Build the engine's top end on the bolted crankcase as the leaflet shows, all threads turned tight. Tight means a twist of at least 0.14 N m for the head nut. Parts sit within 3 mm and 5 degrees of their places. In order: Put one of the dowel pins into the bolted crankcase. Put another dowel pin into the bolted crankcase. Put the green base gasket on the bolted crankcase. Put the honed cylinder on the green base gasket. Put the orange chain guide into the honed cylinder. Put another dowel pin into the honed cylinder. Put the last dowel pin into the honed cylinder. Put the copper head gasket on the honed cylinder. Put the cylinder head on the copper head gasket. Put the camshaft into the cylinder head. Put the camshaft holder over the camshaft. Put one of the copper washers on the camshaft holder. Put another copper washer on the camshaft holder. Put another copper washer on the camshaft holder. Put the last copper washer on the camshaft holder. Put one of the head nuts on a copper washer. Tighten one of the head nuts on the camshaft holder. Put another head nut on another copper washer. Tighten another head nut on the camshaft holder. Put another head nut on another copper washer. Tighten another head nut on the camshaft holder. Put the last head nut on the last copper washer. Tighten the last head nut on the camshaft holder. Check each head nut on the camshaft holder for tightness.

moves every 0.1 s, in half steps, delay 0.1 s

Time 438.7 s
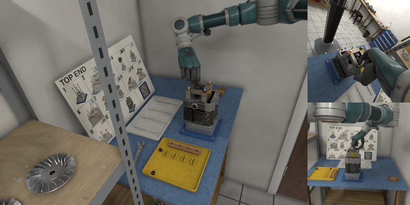C534 R530610440500600494519494402007t518531606i518563608m507543574r490540566l478539560e600550450

hold
hold
hold
R502500497i500498500
R502500497501506498500t499500500i500495500
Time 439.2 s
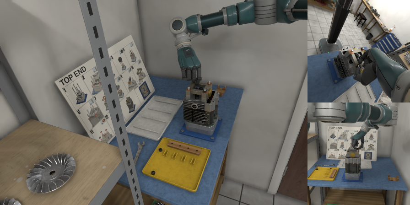C534 R530610441501600494523494403006t518532607i518563608m507543574r490540566l478539560e598549450

R502500497501534498500t500499500
R502500497502562501500i501495500
R502500497502576501500i501495500e577496522
R501500498502578501500t500501499i500499499
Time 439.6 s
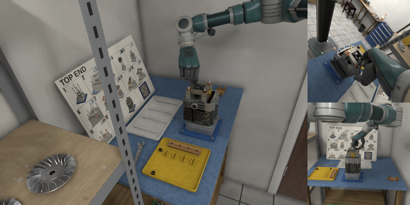C534 R530610441500600495493495400005t517531606i519557608m507543574r490540566l478539560e605549452

R500500500500578500500t501509496i501493495m500500498r500500499l501500499
R500500500499578502500t502517491i503486490m500500497r500500497l501500497
R499500502501580503500t502521489i504481487m500500497e569484508
R499498502502580501500t502517491i504483489m500500497r500500497
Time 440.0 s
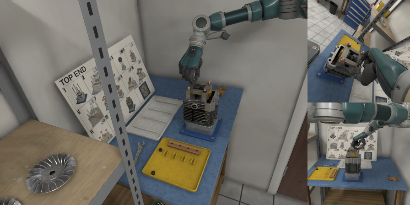C534 R530610441498600495446495416001t518534605i519556607m507543573r490540565l479539558e621548455

R497496501502576501500t502518491i504483489m500500497r500500497l500500498
R498496503502572501500t503518490i504483488m500500497l500500498
R497496505503570502500t502519490i504482488m500500497r500500497l500501498
R497496508503566502500m500500497r500501497l501501498
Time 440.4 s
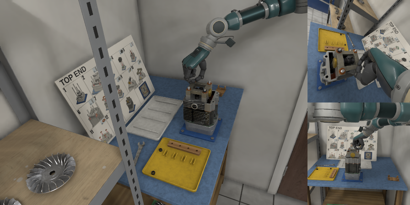C534 R531610440496600498407496463000t519538604i519553607m507543568r490540561l479540555e633544456

R499496509502564501500t500516490i504483488m500500497l500501498
R501496510502564501500t500517489i504483487m500500497r500501497l500501498e511510498
R501496510502566501500i504482487l500500498e504524498
R502496511502572501500t499518488m500501498r500501498l500501498e491522499
